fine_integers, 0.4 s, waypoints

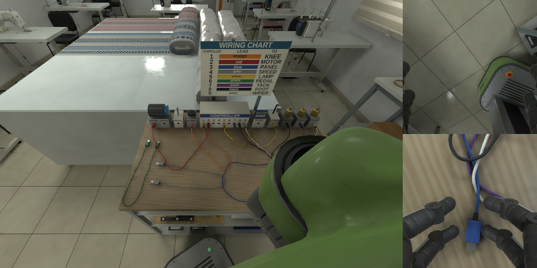R 182 -639 29, 28 21 -94, 61 -79 0, 29, tips 19 -23 146, 18 23 147, -18 21 146, -18 -21 146. L 299 498 27, 0 0 -100, 38 -93 0, 126, tips 18 74 147, 18 -74 147, -18 -74 147, -18 74 147. Base. Head -30 50. Camera 98 -40 719, 56 -32 -76, -50 -87 0
18225,-63853,2899,-28219,-9696,-5144,2933,1870,-2256,14614,1842,2277,14693,-1842,2096,14638,-1842,-2107,14639,29884,49811,2663,-30790,-6051,41,12610,1842,7400,14657,1842,-7408,14654,-1842,-7407,14654,-1842,7408,14654,0,0,0,-5240,8679

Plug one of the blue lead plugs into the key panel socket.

18359,-63686,5019,-29317,-10083,-1603,2759,1870,-2234,14610,1842,2144,14590,-1842,2134,14654,-1842,-2050,14648,29888,49828,2649,-30811,-6055,69,12610,1842,7400,14657,1842,-7408,14653,-1842,-7408,14653,-1842,7408,14654,2,-1,-1,-5234,8679
